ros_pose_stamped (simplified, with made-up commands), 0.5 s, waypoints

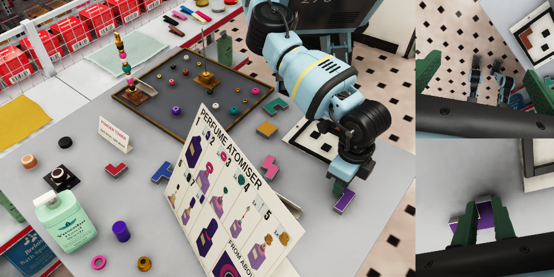R 664 -52 17, 0 -1 -100, -77 64 0, 20. L 501 143 282, 1 0 -100, 1 -100 0, 110. Base. Camera 1149 -288 710, -68 -9 -73, -5 100 -7
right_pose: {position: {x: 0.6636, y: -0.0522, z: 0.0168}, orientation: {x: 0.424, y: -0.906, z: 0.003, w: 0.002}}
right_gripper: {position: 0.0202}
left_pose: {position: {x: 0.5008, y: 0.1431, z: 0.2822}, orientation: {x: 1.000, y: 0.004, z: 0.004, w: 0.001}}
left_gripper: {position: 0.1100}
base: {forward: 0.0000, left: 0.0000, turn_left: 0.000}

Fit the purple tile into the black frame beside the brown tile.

right_pose: {position: {x: 0.6488, y: -0.0499, z: 0.0448}, orientation: {x: 0.424, y: -0.906, z: 0.003, w: 0.002}}
right_gripper: {position: 0.0003}
base: {forward: 0.0001, left: 0.0002, turn_left: 0.000}
